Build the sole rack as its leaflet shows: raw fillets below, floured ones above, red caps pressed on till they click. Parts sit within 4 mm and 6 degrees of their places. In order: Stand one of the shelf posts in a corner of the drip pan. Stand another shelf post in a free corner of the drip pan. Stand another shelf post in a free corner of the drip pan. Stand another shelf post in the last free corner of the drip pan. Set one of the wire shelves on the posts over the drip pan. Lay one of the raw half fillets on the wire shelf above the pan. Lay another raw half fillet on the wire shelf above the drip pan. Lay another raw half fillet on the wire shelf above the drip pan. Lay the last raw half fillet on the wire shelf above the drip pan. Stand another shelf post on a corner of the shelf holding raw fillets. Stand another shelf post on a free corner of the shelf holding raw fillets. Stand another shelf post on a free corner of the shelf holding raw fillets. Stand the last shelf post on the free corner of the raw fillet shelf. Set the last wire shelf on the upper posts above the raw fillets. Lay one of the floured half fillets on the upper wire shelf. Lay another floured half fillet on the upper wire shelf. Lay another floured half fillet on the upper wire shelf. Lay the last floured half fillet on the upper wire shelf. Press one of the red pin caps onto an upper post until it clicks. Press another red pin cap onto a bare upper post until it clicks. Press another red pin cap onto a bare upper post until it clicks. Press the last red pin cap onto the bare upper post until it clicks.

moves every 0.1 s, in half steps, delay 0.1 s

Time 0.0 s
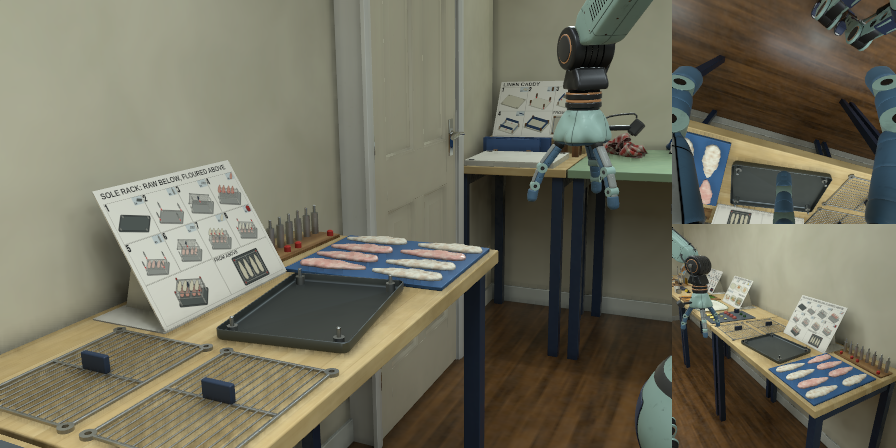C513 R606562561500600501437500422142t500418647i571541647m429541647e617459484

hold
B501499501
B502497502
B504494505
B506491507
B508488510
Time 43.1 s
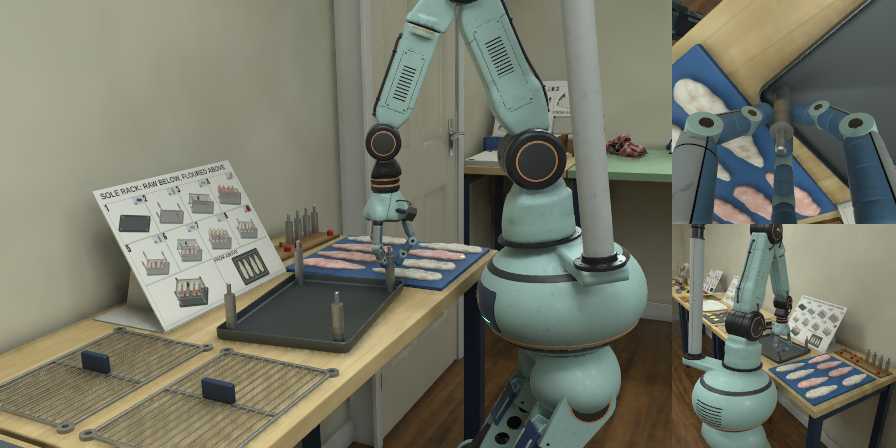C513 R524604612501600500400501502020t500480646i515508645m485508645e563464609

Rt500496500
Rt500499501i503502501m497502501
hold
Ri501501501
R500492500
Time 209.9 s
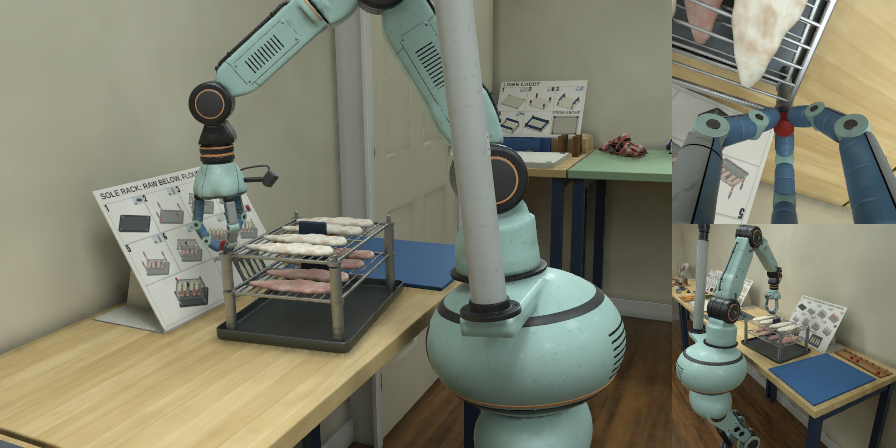C513 R447579560500600501448501415010t500487644i512505644m488507644e521468560

R500504500
R500508500t500518489i476488483m523486483
R500506500t500506497i491495496m509495496
Rt500499500i501500500m499500500
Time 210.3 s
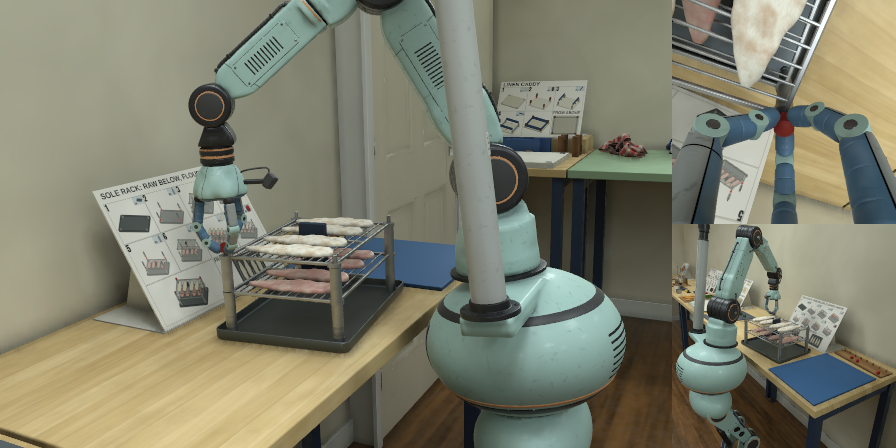C513 R447580559501600501448501415010t500487644i512505644m488508644e520469560

Rt500497500i502501500m497501500
Rt500496500i503502500m496502500
hold
Rt500498500i502501500
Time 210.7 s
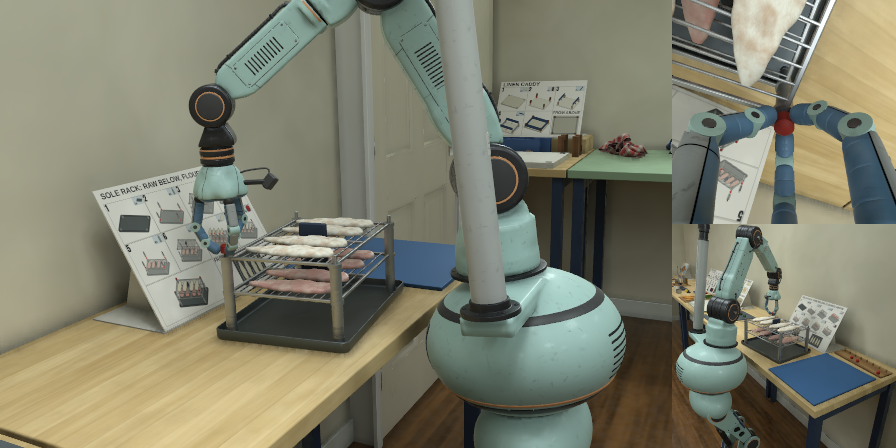C513 R447580559500600501448501415017t500484644i515507645m486509645e520469560

Rt500499500i502501500
Rt500497501i503503501m497501501
Rt500496501i503503501m497502501
R500494500t500496501i503503501m496502501
R500470500t500497501i502502501m497501501
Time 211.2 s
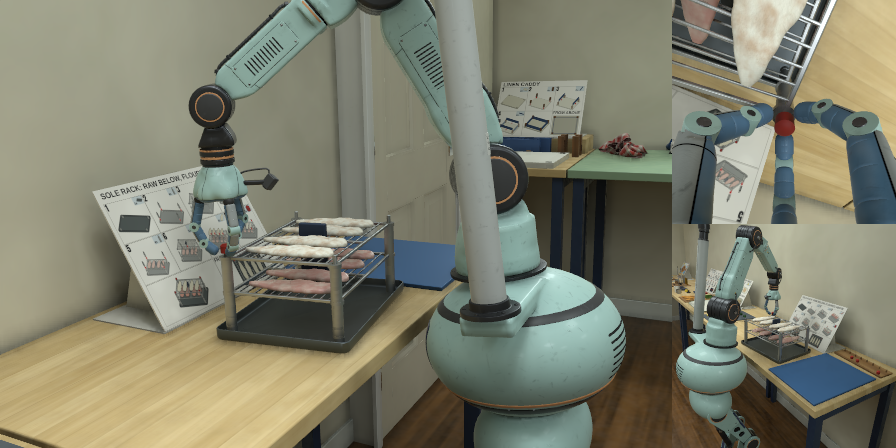C513 R447580559500600501448501415025t500480645i518509645m482511645e520469560

R503446508t500498501i502502501
R512452547500506500500
R520474590500514500500
R523494610500518500500
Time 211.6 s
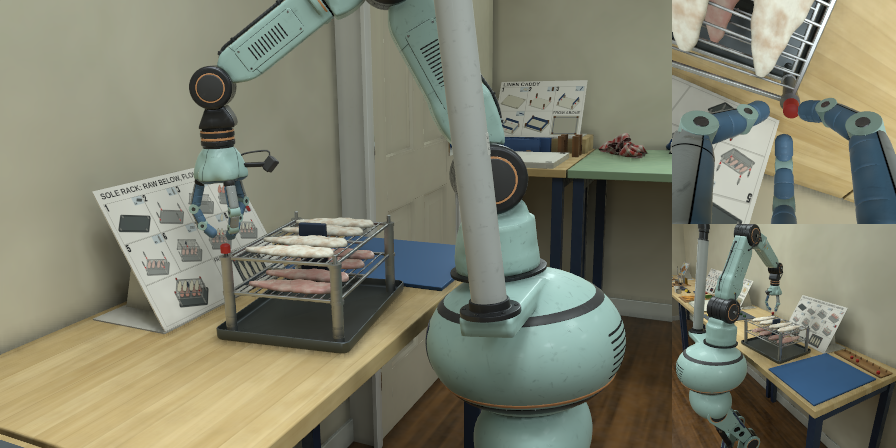C513 R448571564500600501446501416031t500477646i520512646m480512646e525466562

R525502616502518499500
R526508618502518499500
R526510618500518500500
R525510616500518500500
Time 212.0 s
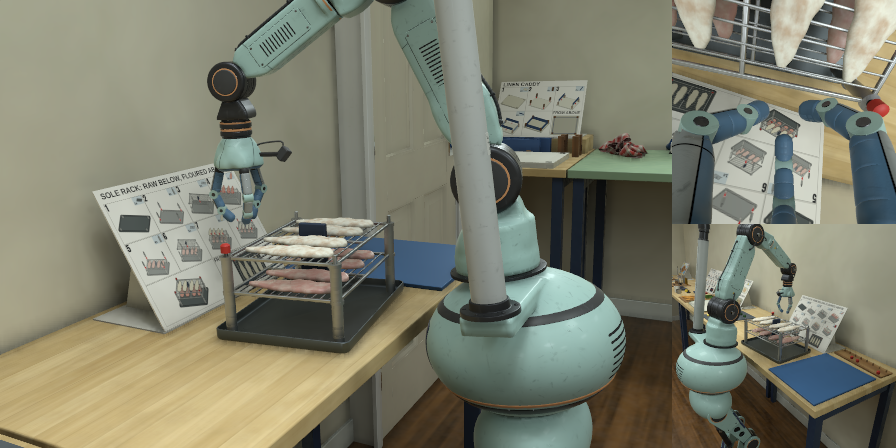C513 R453571589500600500435500424031t500476646i520512646m480512646e527466568

R526510618502518499500
R525512616502518499500
R523514617502518499500
R521518618503518501500
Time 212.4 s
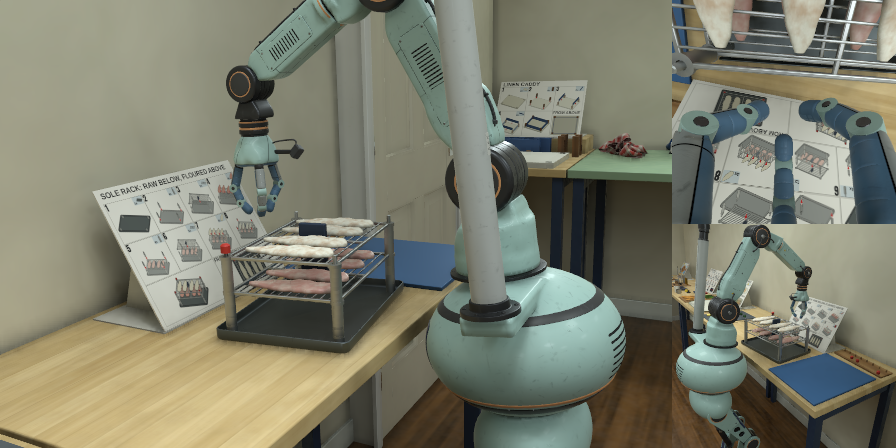C513 R459573614500600500426500433031t500476646i520512646m480512646e526468576

R520524616503520501500
R516528614503520501500
R515532615502518499500
R512536615500518500500
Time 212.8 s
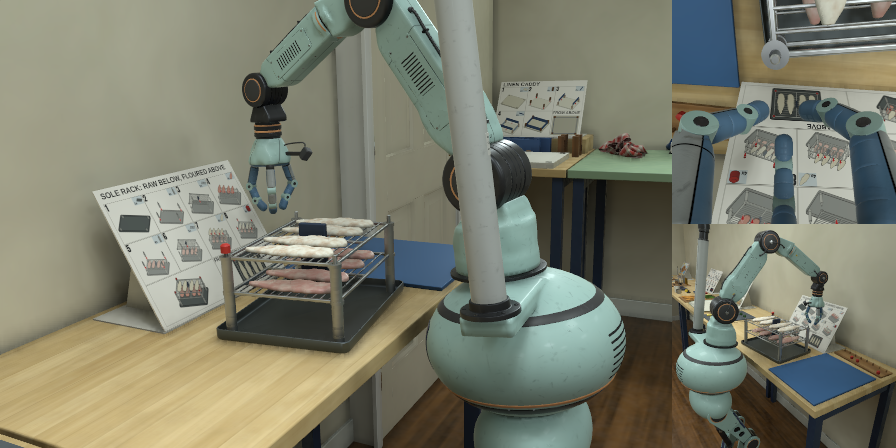C513 R463578640500600500417500444031t500476646i521512646m480512646e522475588

R510542611501520502500
R507548611503520501500
R503550609503518501500
R500556608503518501500
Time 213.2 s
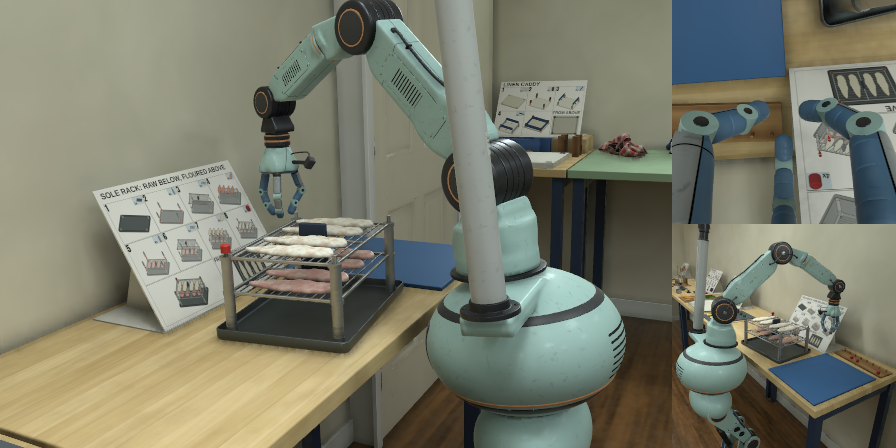C513 R466587664500600499410500457031t500476646i521512646m480512646e517487604

R498562605500520500500
R495564597501518502500
R493562587503516501500
R494550567503512501500
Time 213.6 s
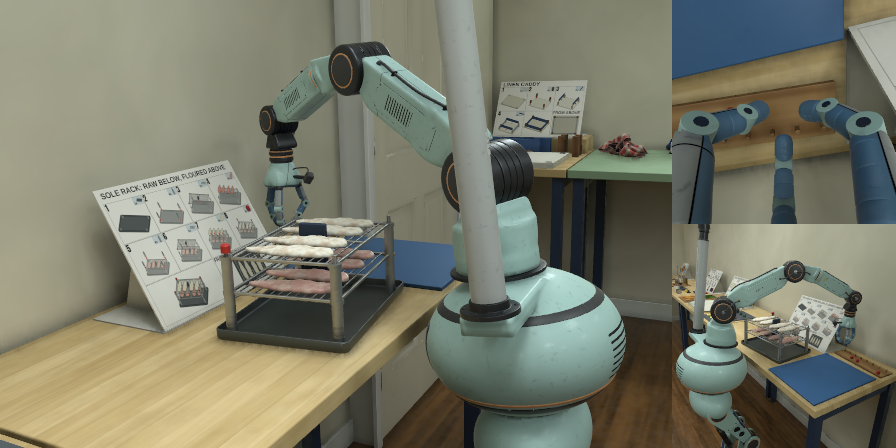C513 R466599687500600499405500470031t500476646i521512646m480512646e513507620

R492536542503508501500
R493518519
R498506504501502502500
hold
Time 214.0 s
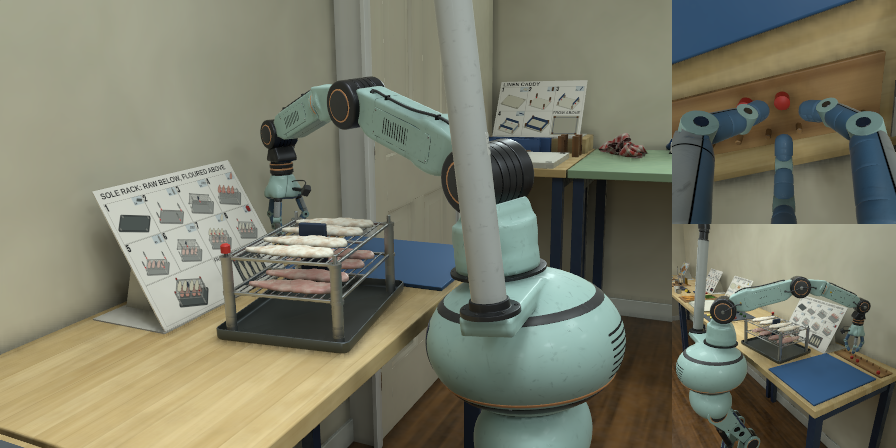C513 R465608697501600499403500476031t500476646i521512646m480512646e512522627

R500500500
R500502500
R501514502
R502528503
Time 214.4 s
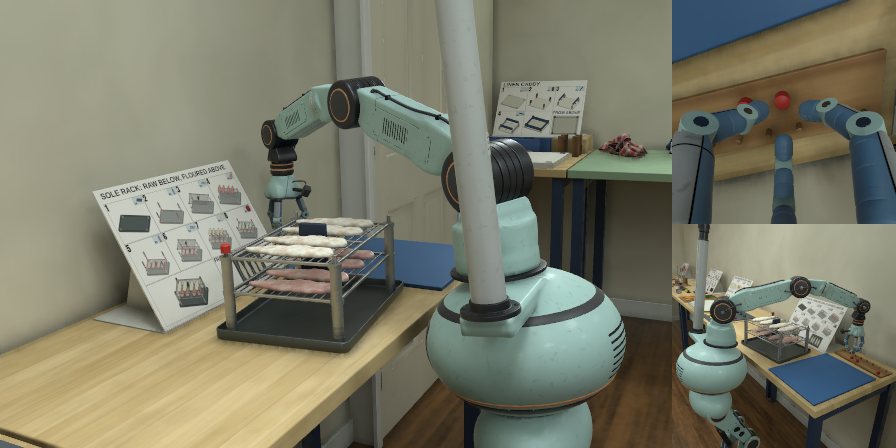C513 R465608697500600500403500476031t500476646i521512646m480512646e512522627

R501534502
R500532500
R500526500t500506498i492496497m508496497
R500522500t500502500i498499500m502499500
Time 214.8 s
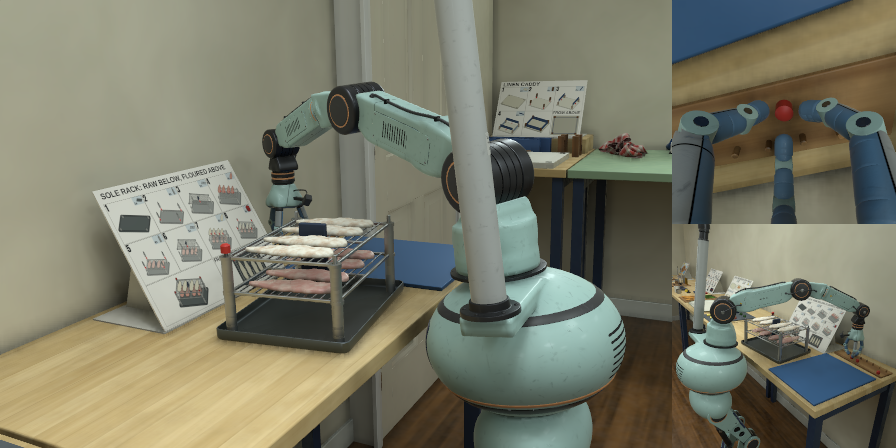C513 R465614697500600500403500476031t500476646i521512646m480512646e512525628

Rt500508497i490494496m510494496
R500504500t500498501i502501501m498501501
Rt500498501
Rt500507502i495497503m505498503
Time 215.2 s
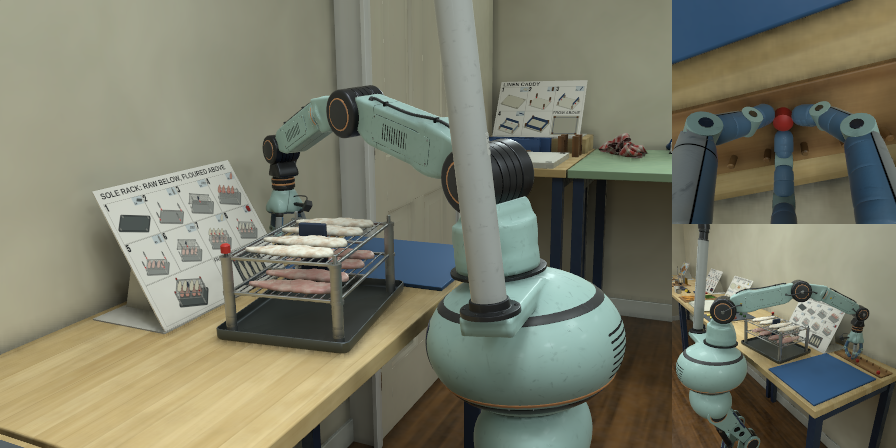C513 R465617697500600500403500476017t500482645i514508644m486508644e512527628

Rt500509496i490494495m510494495
Rt500503500i498499500m502499500
Rt500504498i494497497m505497497
Rt500515493i482489490m517491491
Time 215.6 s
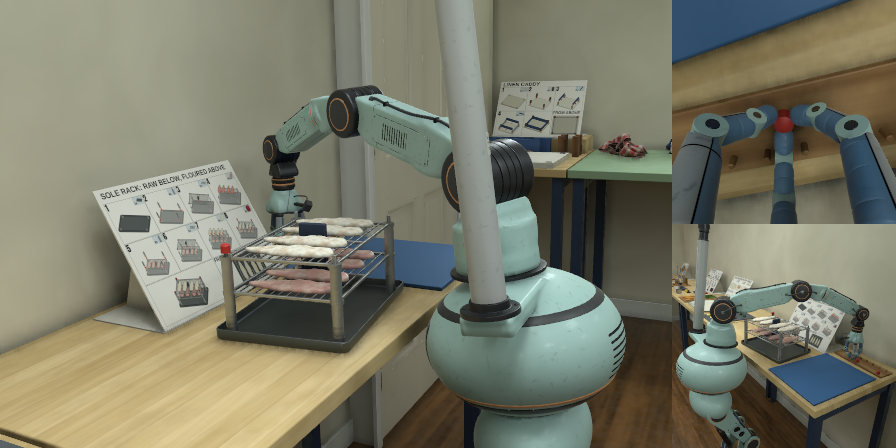C513 R465617697500600500403500476014t500484645i513508645m488507645e512527628

Rt500525486i471482478m528484480
Rm528484479
Rt500524486i472483478
Rt500524485i471483477m528483478
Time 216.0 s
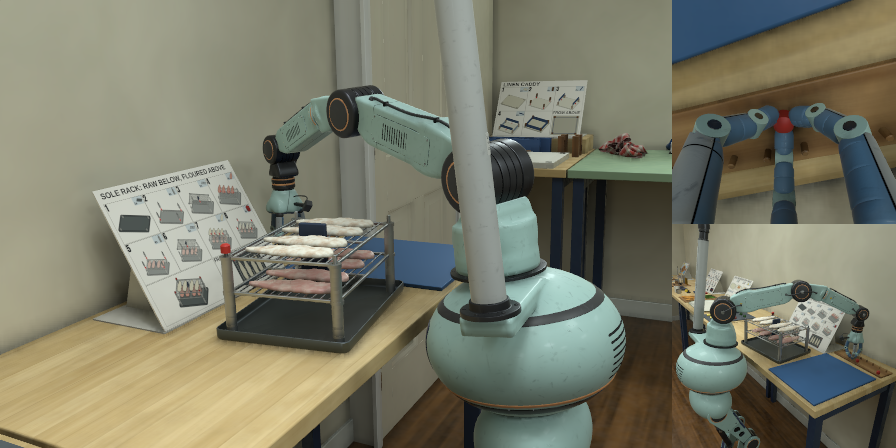C513 R465617697500600500403500476011t500486646i512507645m489507645e512527628

hold
Rt500525484i470482476m529482477
R500490500t500526484i470482475m530482476
R500472500t500526483i469481474m530482475
R504450485t500527482i469481473m531481474
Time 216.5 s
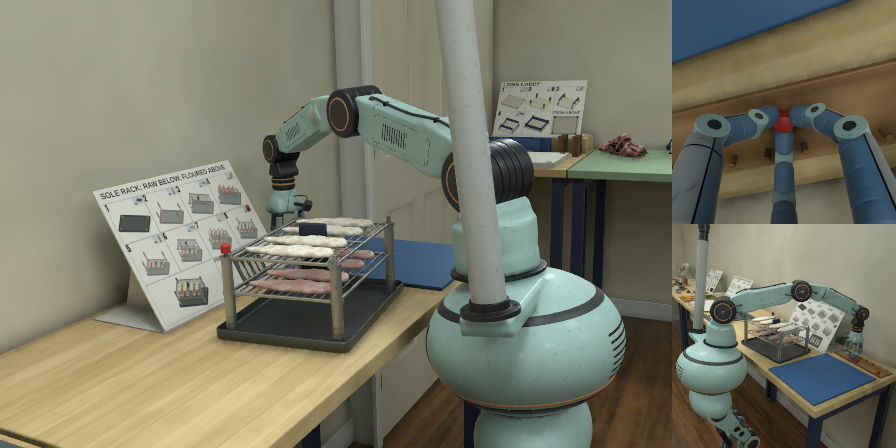C513 R465616697500600500403500476011t500486646i511507645m489507645e512526628

R514428459
R522420432
R528424412
R530434401
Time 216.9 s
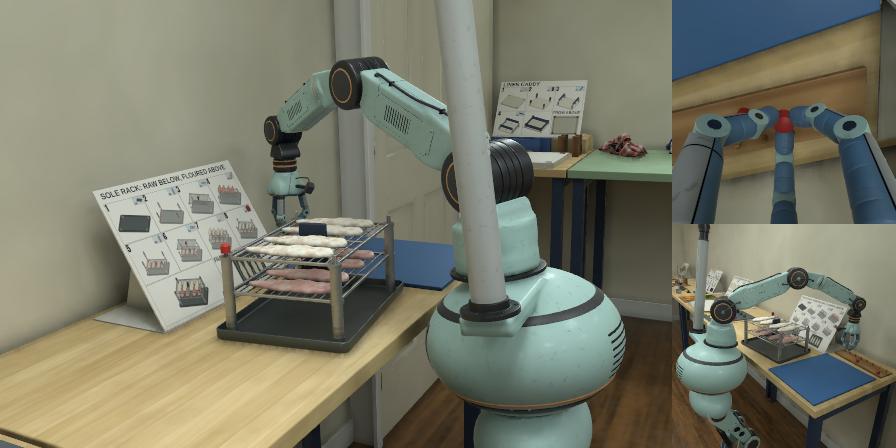C513 R468602689499600500403499476011t500486645i511507645m489507645e514508622

R532438397
R532442397
R533444394
R532448392
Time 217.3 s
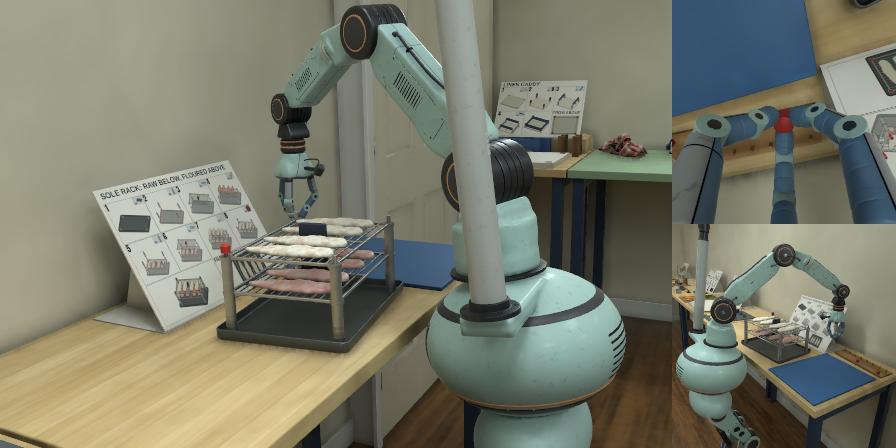C513 R474589668499600501403499476011t500486645i511507645m489507645e521485605

R531452392
R530454391
R529456389
R527460388
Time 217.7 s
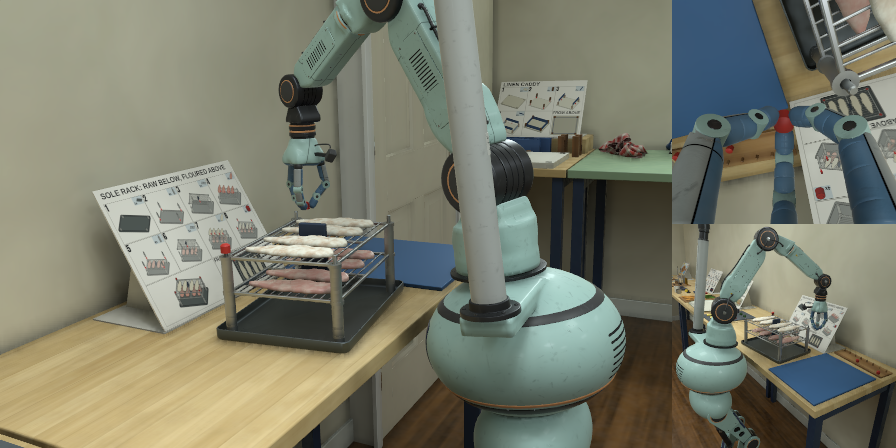C513 R481578645499600501403499476011t500486645i511507645m489507645e531470587

R525466387
R524470385
R522474382
R521478380
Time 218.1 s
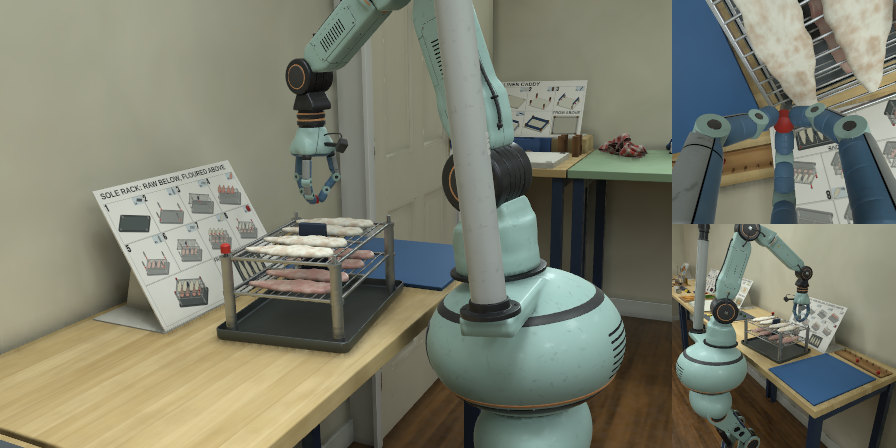C513 R487570620499600501403499476011t500486645i511507645m489507645e543461570

R518484380
R515488379
R514494380
R513498379
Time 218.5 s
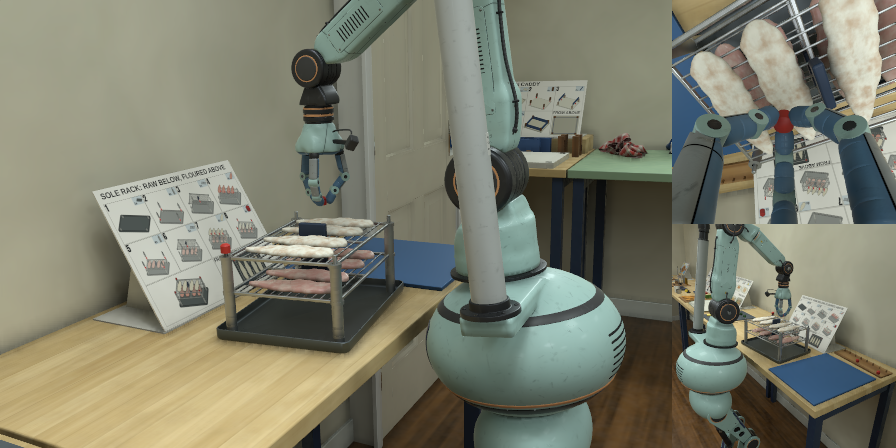C513 R491566594499600501403499476011t500486645i511507645m489507645e558458558

R511500380
R509504381
R509508381
R508512382
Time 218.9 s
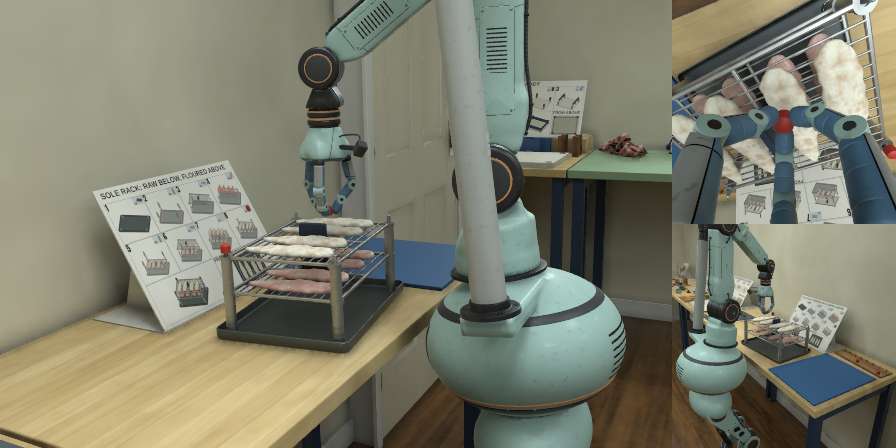C513 R493566568499600501403499476011t500486645i511507645m489507645e568457558

R508518389
R505524407
R503526440i469480474m530480474
R501522468
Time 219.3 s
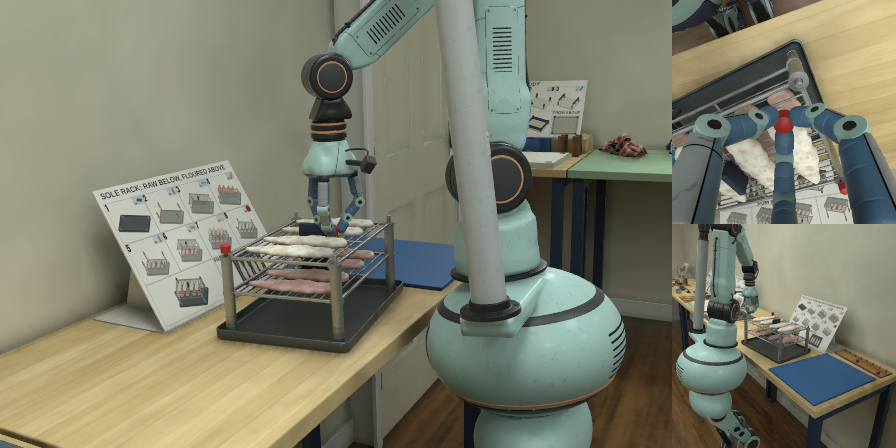C513 R495570545499600501403499476011t500486645i511507645m489507645e566458563

hold
R499502496
hold
R500500500
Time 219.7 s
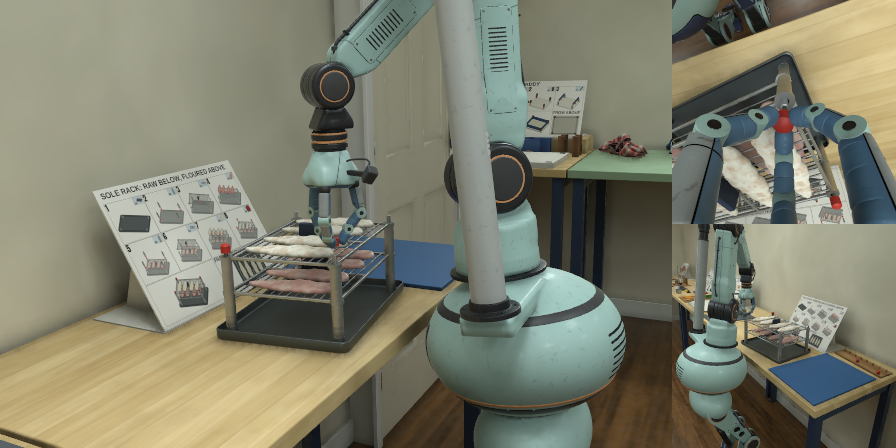C513 R496572540499600499403499476011t500486645i511507645m488507645e563458563

R500504500501500497500
R499514498
R498520497501500497500
R499518498501500497500
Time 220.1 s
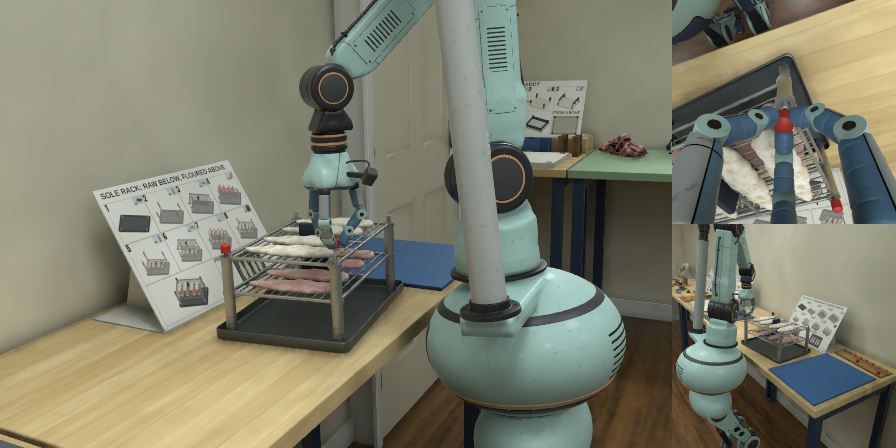C513 R496574540500600500403500476011t500486645i511507645m488507645e561458562

R500516500
R500518500
R500520500
R500522500
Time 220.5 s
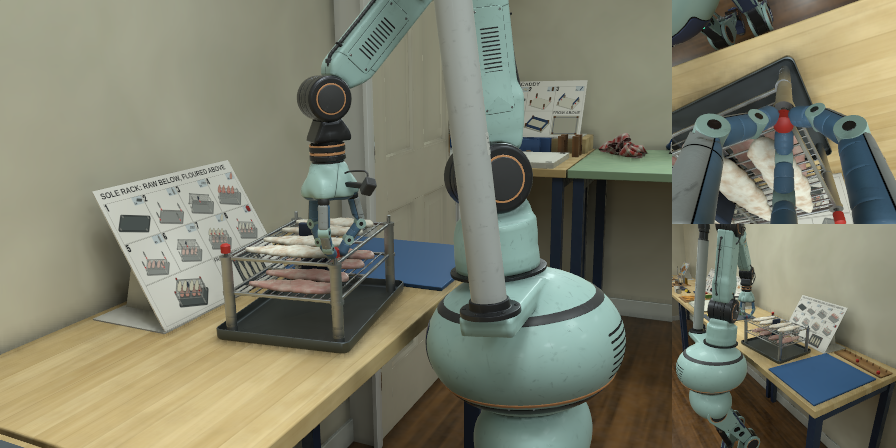C513 R496578540502600500403502476011t500486645i511507645m488507645e558458561

R502520499
R502516499t500527483i469482473m531482474
R500508500
R500494500
